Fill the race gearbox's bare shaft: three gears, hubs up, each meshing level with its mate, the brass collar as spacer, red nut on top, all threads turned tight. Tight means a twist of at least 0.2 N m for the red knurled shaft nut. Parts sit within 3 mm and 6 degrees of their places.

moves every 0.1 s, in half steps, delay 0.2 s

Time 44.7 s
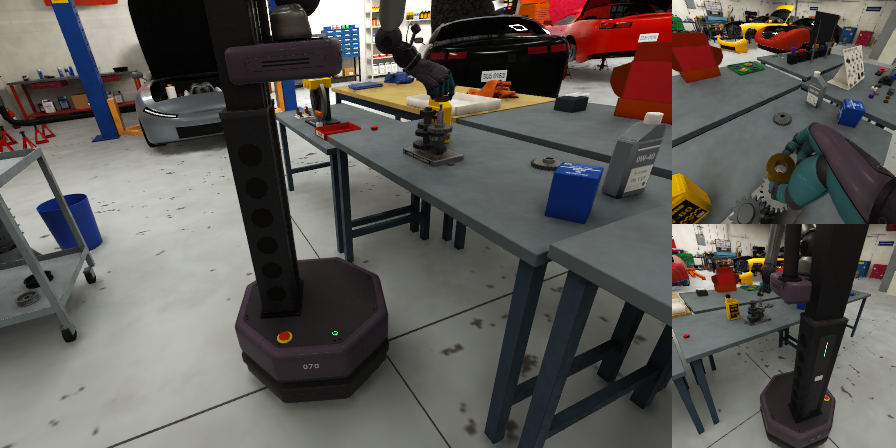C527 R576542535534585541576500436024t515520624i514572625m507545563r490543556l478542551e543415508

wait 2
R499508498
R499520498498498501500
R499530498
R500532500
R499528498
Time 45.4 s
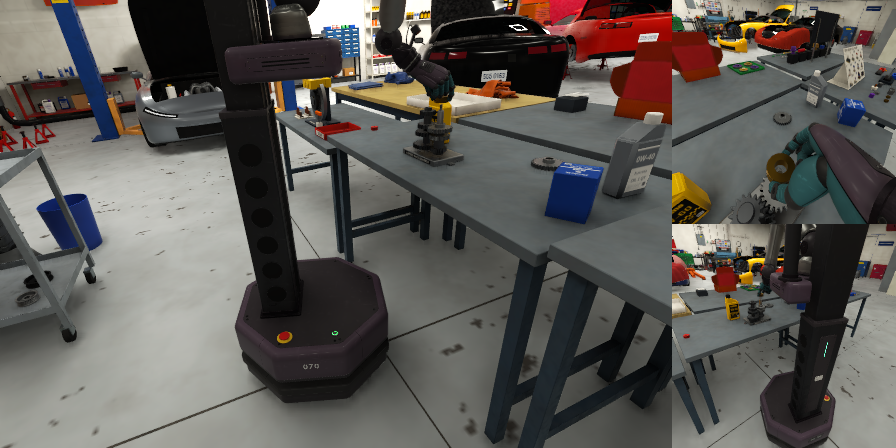C527 R576544534534585540577500436024t515520624i514572625m507545563r490543556l478542551e544417508

R499524498
R499528498
R497538499
R499544498
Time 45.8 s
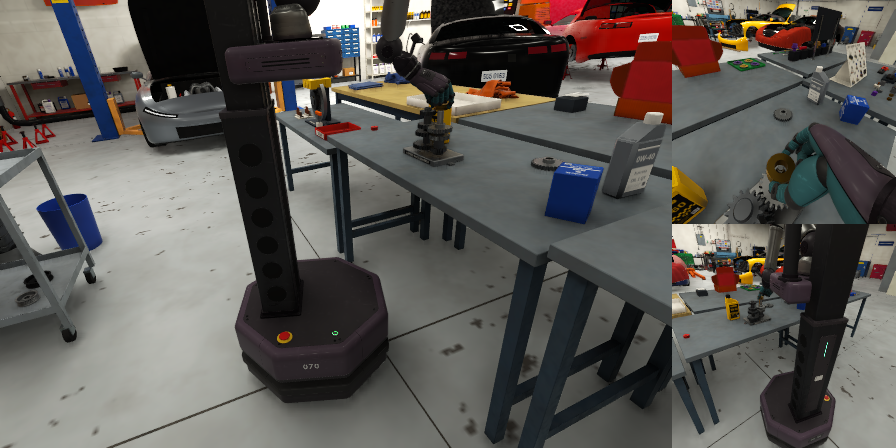C527 R576549535533585540577500436024t515520624i514572625m507545563r490543556l478542551e548422509

R498544497
R498536497
R498528497
hold
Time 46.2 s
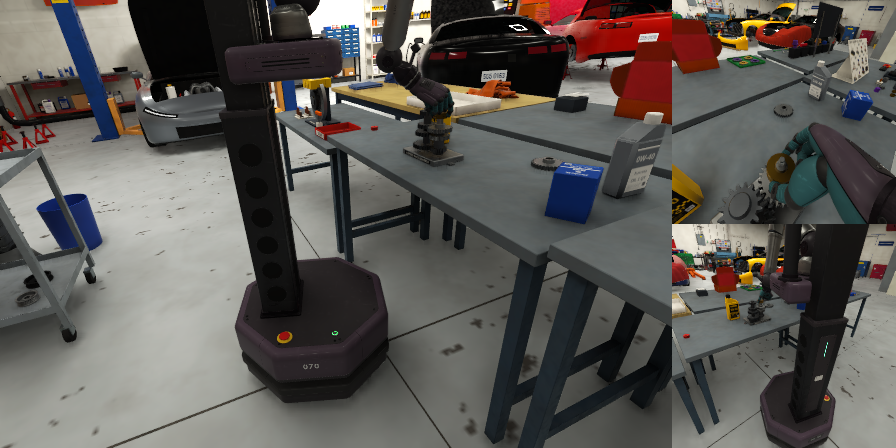C527 R576556535533585540577500436024t515520624i514572625m507545563r490543556l478542551e552429511

R499506498
hold
hold
hold
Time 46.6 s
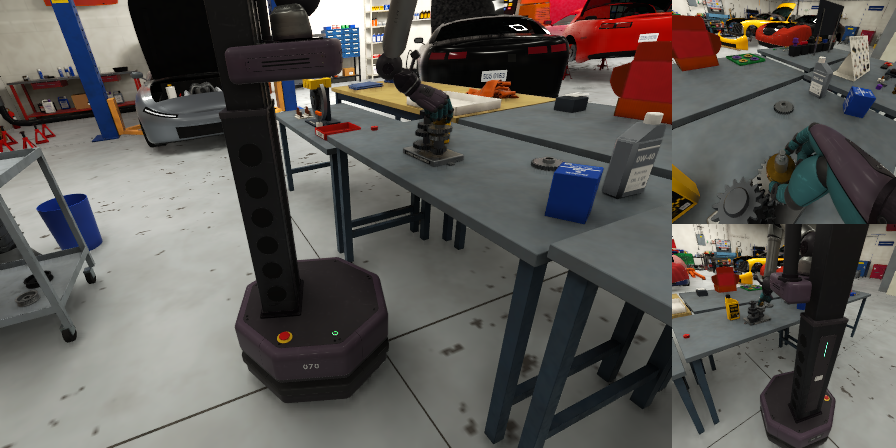C527 R576560535533585540577500436024t515520624i515572625m507545563r490543556l478542551e554433512

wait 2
Rt501508499i501492499
Rt500499500i500499500
R497496499t500498500i500502500
R497490499t500496500i500504500
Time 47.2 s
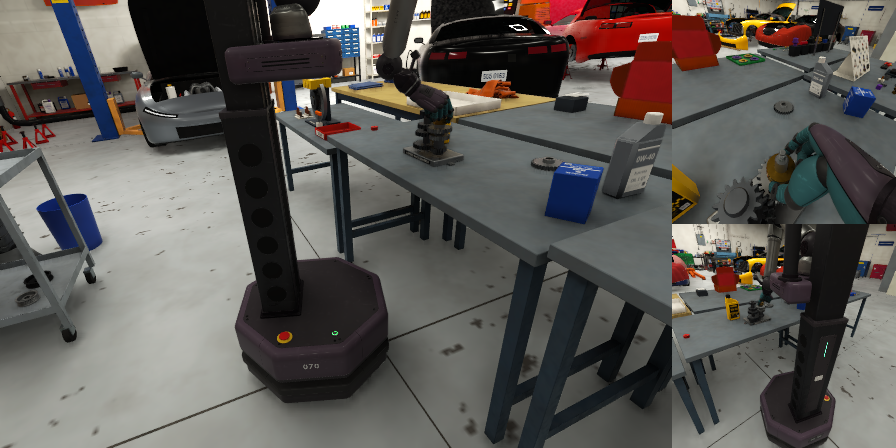C527 R576560535533585540577500436024t515520624i515572626m507545563r490543556l478542551e554433512

R497474499t500494500i500509500m500499503r500499502l500499501
R499452498m500499506r500497503l501498505
R499422498t500497500i500504500m500498507r500498506l500499503
R498402497m500499507r500499504l501499505
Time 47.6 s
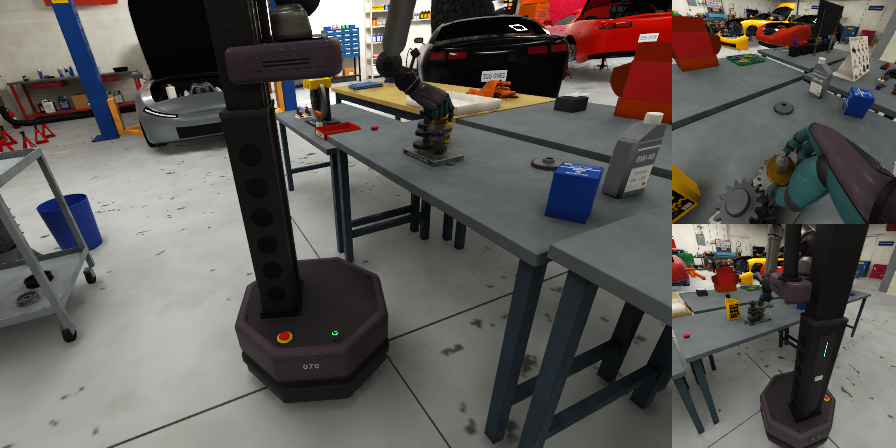C527 R576557535533585540577500436033t515514624i515579626m507545565r490542557l478541552e553432512

R497404499l501499504
R496422498m500500503r500500502
R497452499t500501500r500500502l500500502
Rr500500502
